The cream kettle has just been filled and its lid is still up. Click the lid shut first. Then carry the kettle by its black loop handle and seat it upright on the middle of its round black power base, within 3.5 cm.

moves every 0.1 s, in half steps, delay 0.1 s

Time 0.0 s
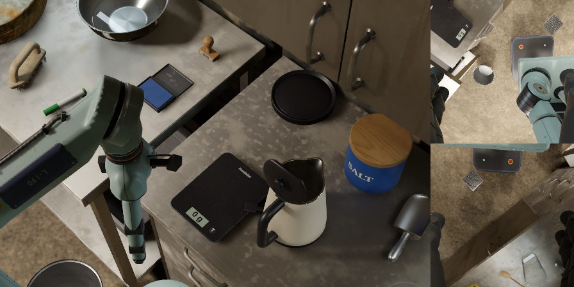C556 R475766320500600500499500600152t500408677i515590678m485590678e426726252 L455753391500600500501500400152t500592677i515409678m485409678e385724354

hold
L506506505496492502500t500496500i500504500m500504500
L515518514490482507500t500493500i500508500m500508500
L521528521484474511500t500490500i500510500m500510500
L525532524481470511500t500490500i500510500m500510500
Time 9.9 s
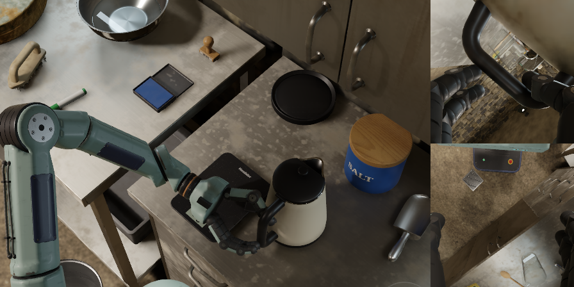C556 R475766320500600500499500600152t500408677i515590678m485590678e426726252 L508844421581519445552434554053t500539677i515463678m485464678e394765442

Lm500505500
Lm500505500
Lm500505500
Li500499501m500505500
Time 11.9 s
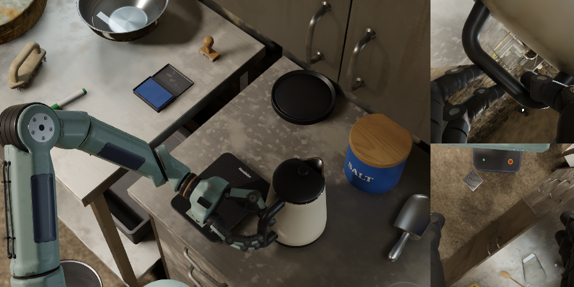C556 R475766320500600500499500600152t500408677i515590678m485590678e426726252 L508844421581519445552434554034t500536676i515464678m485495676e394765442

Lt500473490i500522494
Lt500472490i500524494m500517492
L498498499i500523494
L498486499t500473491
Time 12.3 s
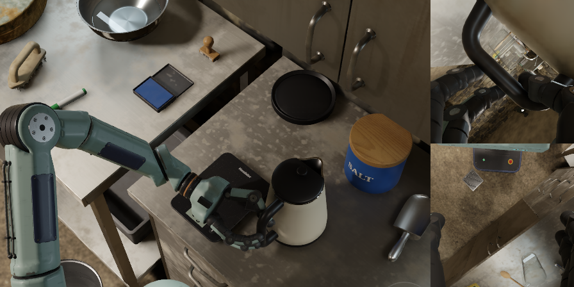C556 R475766320500600500499500600152t500408677i515590678m485590678e426726252 L508844421581519445553435554029t500533675i515466677m485496675e394765442

L500472500
L501460498504500495500
L501454498t500476491i500526493m500519490
L500454497
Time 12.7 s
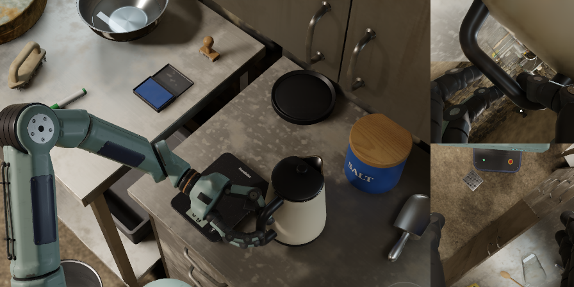C556 R475766320500600500499500600152t500408677i515590678m485590678e426726252 L508838421581520445554436555029t500531675i515464677m485495676e395759438

L498454499
L500466500
hold
hold
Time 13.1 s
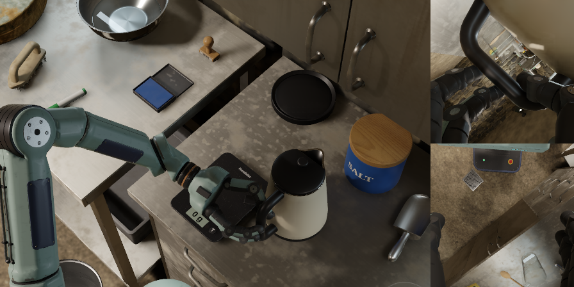C556 R475766320500600500499500600152t500408677i515590678m485590678e426726252 L508833421581520445554436555029t500531675i515464677m485495676e395755434

hold
hold
hold
L498494499
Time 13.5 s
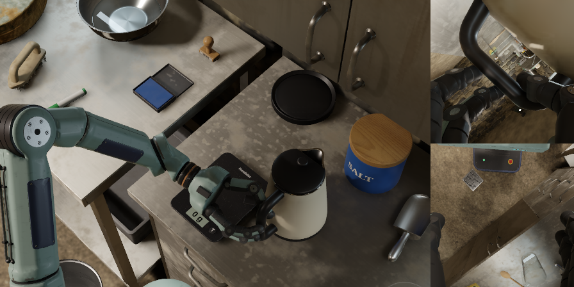C556 R475766320500600500499500600152t500408677i515590678m485590678e426726252 L508833421581520445554437556029t500531675i515464677m485495676e395755434

hold
L498492499
hold
hold
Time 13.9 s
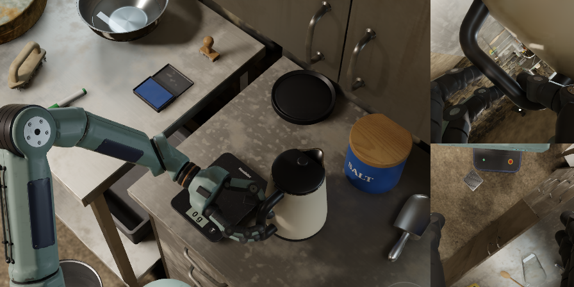C556 R475766320500600500499500600152t500408677i515590678m485590678e426726252 L508833421581520445554437556029t500531675i515464677m485495676e395755434

hold
L505490516508496493500
L513484535506490495500
L521476554505486496500e496502502
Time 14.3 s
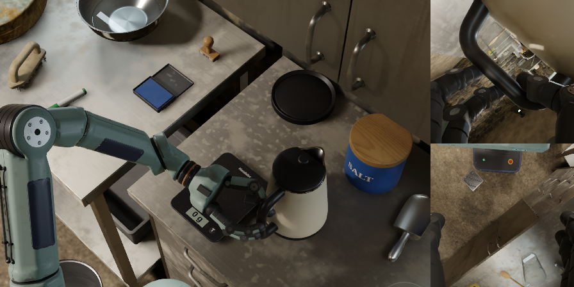C556 R475766320500600500499500600152t500408677i515590678m485590678e426726252 L510832424582520447552437558029t500531675i515464677m485495676e396754433

L527474566505482496500e498504503
L532472580505480496500
L534474587506478495500
L535480590506476495500
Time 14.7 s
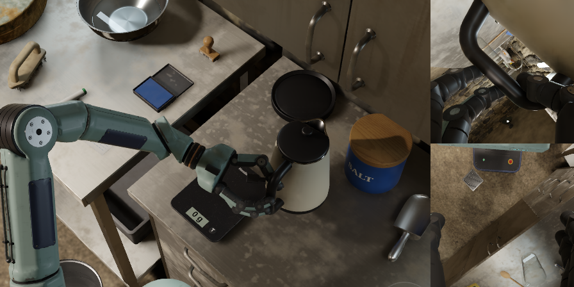C556 R475766320500600500499500600152t500408677i515590678m485590678e426726252 L516828440588522458546440565029t500531675i515464677m485495676e397755434

L535486592508476496500
L535490592509476494500
L535492592510476493500e503530525
L535496592509476494500t500477492m500520489
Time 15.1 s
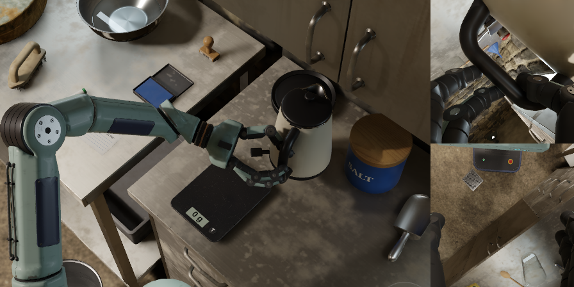C556 R475766320500600500499500600152t500408677i515590678m485590678e426726252 L523827458593522471536440571029t500531675i515464677m485495676e399757436

L537494594509476494500
L537494594511474496500
L538492595511474496500
L537494596511476496500e518540526
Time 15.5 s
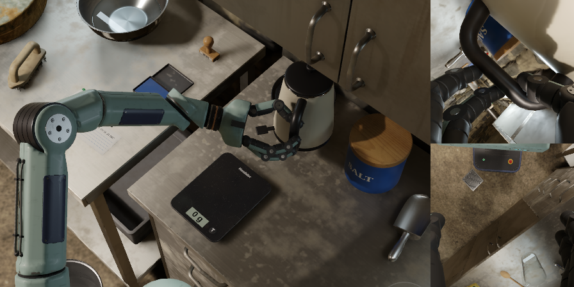C556 R475766320500600500499500600152t500408677i515590678m485590678e426726252 L531828478597523487524441577029t500531675i515464677m485495676e403764441

L537498596511476496500
L535506590511478496500
L532510580511480496500
L524510564511482499500
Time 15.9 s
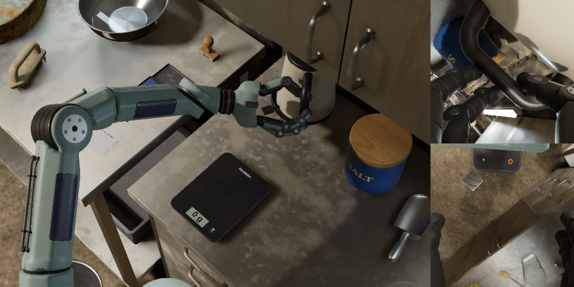C556 R475766320500600500499500600152t500408677i515590678m485590678e426726252 L540831500597522503511441580029t500531675i515464677m485495676e410774447

L519506547511486499500
L511498526
hold
L500488500
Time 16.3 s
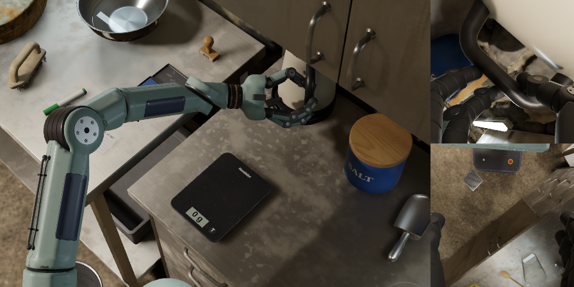C556 R475766321500600500499500600152t500408677i515590678m485590678e426726252 L542833506597522509506441580029t500531675i515464677m485495676e413778449

L498490499514498498500
L498490499517498498500
L498492499
L498492499514500498500
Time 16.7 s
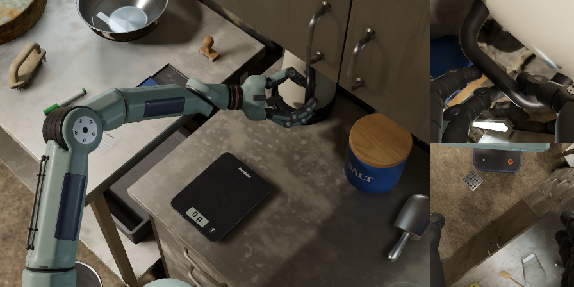C556 R475767320500600500499500600152t500408677i515590678m485590678e426726252 L542833506597521511505439579029t500531675i515464677m485495676e412778449

hold
hold
L498490499
L498490499513500500500
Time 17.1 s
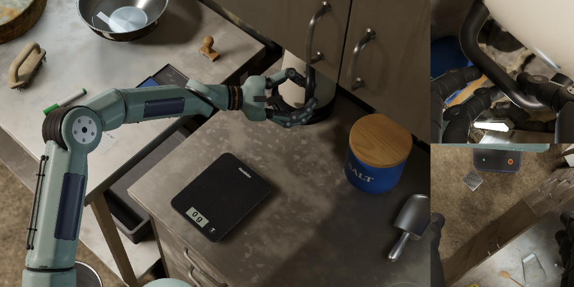C556 R475766320500600500499500600152t500408677i515590678m485590678e426726252 L542833506597521511505438578029t500531675i515464677m485495676e412779449

L497492500
L494500498513500503500
L491510498
L491516498512502501500
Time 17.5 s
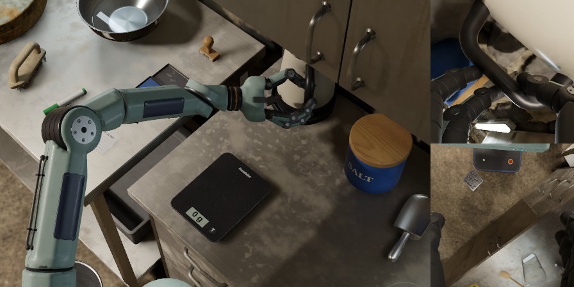C556 R475766320500600500499500600152t500408677i515590678m485590678e426726252 L542834506597522511505437577029t500531675i515464677m485495676e412778449

L494516501512500501500
L497512500
L500508497
L498502499
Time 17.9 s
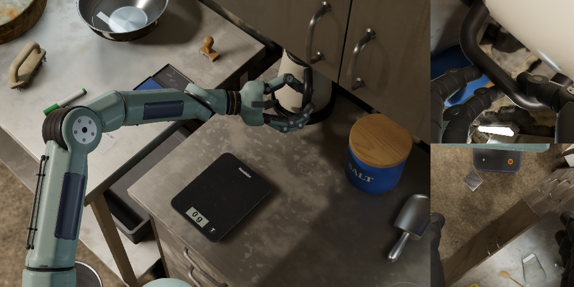C556 R475766320500600500499500600152t500408677i515590678m485590678e426726252 L541839506597523512506436577029t500531675i515464677m485495676e411780450

hold
hold
hold
L500500500500502500500t500483495i500519495m500516492
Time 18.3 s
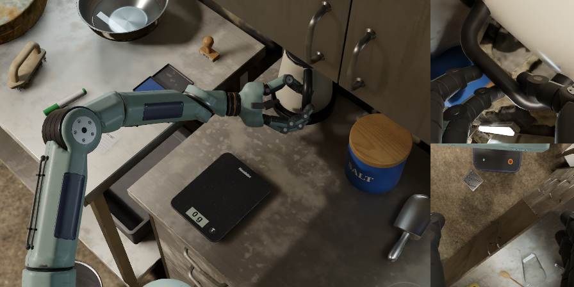C556 R475766320500600500499500600152t500408677i515590678m485590678e426726252 L541839506597523512506436576029t500531675i515465677m485495676e411781451

Lt500494499i500507499m500506498
Lt500501500i500499500m500499500
Li500499500
Li500499500m500499500
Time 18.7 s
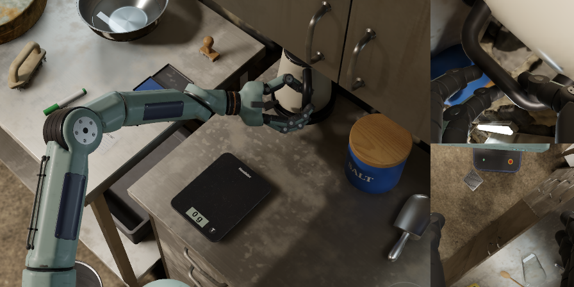C556 R475766320500600500499500600152t500408677i515590678m485590678e426726252 L541839506597522511506437578032t500533676i515464678m485494676e412781451

Lt500500499i500499500m500499500
L500502497502500501500t500502500i500497500m500497500
Lt500506500i500492500m500489500
Lt500511500i500488500m500482501
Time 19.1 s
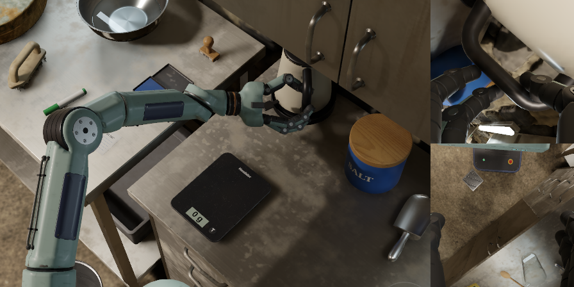C556 R475766320500600500499500600152t500408677i515590678m485590678e426726252 L541839506597523511507436577037t500536676i515461678m485492676e412781451

Lt500514500m500479501
Lt500509500i500496500m500482501
Lt500506501m500485501
Lt500504501i500502500m500488500
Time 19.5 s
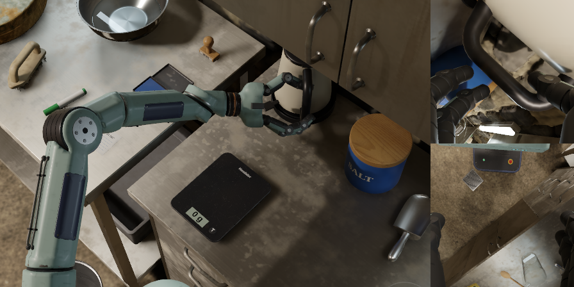C556 R475766320500600500499500600152t500408677i515590678m485590678e426726252 L541840506597523511506436577065t500547676i515452678m485467678e411781451

L497500500492500497500i500503500m500492500
L490502500488500493500m500496500
L473502499486500492500i500503500e475506506
L455498496489500494500t500498500i500503500e463494502
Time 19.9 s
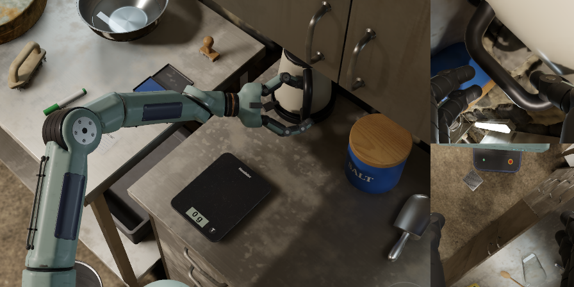C556 R475766320500600500499500600152t500408677i515590678m485590678e426726252 L540840506597521510504441580071t500550677i515454678m485460678e411782451

L441490495494500498500t500496500i500503500e456478494
L435484493t500495500i500503500
L430472492t500495500i500503500
L426462494t500496500
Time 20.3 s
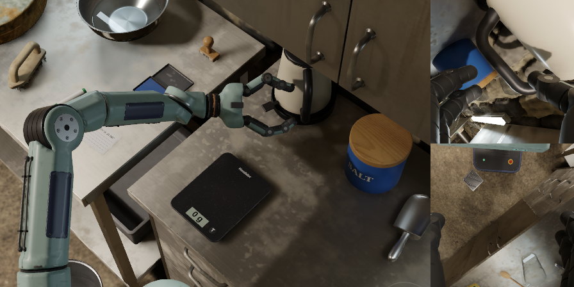C556 R475766320500600500499500600152t500408677i515590678m485590678e426726252 L525837505598519510503444583064t500545677i515458678m485459678e400776449

L425448493
L428442492
L438446493
L451458495
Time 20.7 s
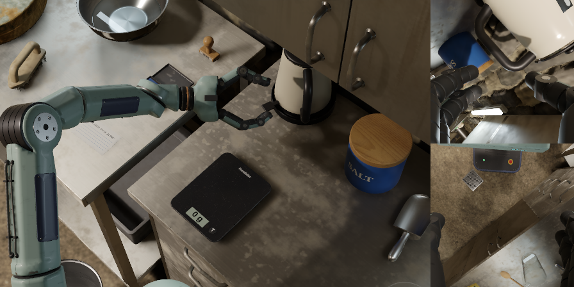C556 R475766320500600500499500600152t500408677i515590678m485590678e426726252 L512827503598519510503444583062t500543677i515459678m485459678e395766443

L471476498
hold
hold
hold
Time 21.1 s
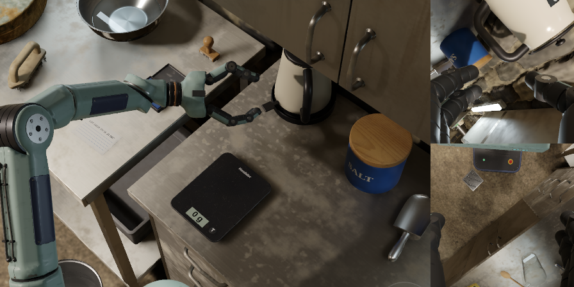C556 R475766320500600500499500600152t500408677i515590678m485590678e426726252 L507823503598519509503444583062t500543677i515459678m485459678e392760438

hold
hold
hold
hold
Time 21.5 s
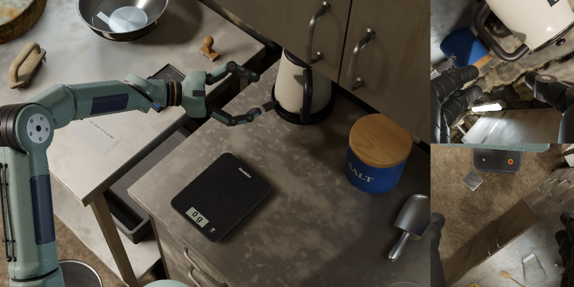C556 R475766320500600500499500600152t500408677i515590678m485590678e426726252 L507823503598519509504444583062t500543677i515459678m485459678e392760439

hold
hold
hold
